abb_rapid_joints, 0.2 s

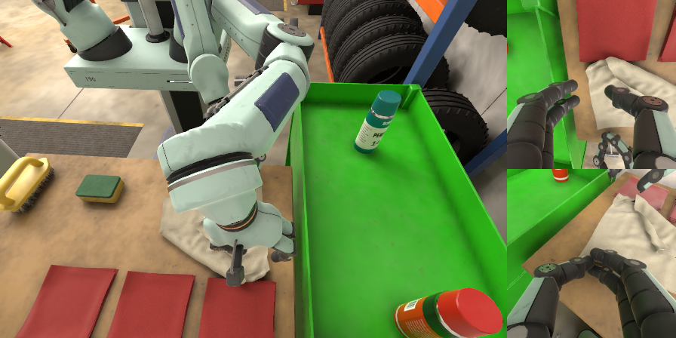R joints -85 83 -40 91 137 7 -6, 521 383 828, 60 38 -70, 53 -85 0, 0, tips 0 -7 173, 15 7 178, -15 3 175. L joints 39 80 91 60 126 -140 -17, 714 421 883, -7 16 -99, 4 -99 -16, 45, tips 0 35 177, 15 -33 178, -15 -33 178. Torso joints 493. Camera 872 433 1345, -60 -6 -80, -8 100 -2
T_ROB_R: MoveAbsJ [-84.8,82.9,-40.0,90.5,137.3,6.9,-5.9], vmax, fine, tool0;
T_ROB_R: g_MoveTo 0.0;
T_ROB_R: Set_thumb [0.0,-6.6,173.4];
T_ROB_R: Set_index [15.2,6.8,177.6];
T_ROB_R: Set_middle [-15.2,3.1,175.0];
T_ROB_L: MoveAbsJ [38.6,80.4,90.5,59.7,125.6,-140.2,-17.0], vmax, fine, tool0;
T_ROB_L: g_MoveTo 44.8;
T_ROB_L: Set_thumb [0.0,34.6,176.8];
T_ROB_L: Set_index [15.2,-33.0,178.0];
T_ROB_L: Set_middle [-15.2,-32.5,178.1];
Set_torso [493.3];

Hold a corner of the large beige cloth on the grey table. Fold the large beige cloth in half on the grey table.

T_ROB_R: MoveAbsJ [-84.6,83.2,-39.8,90.3,137.3,6.8,-5.8], vmax, fine, tool0;
T_ROB_R: Set_thumb [0.0,-11.6,174.4];
T_ROB_R: Set_index [15.2,6.6,177.5];
T_ROB_R: Set_middle [-15.2,9.2,178.1];
T_ROB_L: MoveAbsJ [38.8,80.4,90.7,59.4,125.3,-139.6,-16.8], vmax, fine, tool0;
T_ROB_L: g_MoveTo 45.1;
T_ROB_L: Set_thumb [0.0,34.2,176.7];
T_ROB_L: Set_index [15.2,-33.1,178.0];
T_ROB_L: Set_middle [-15.2,-32.5,177.9];
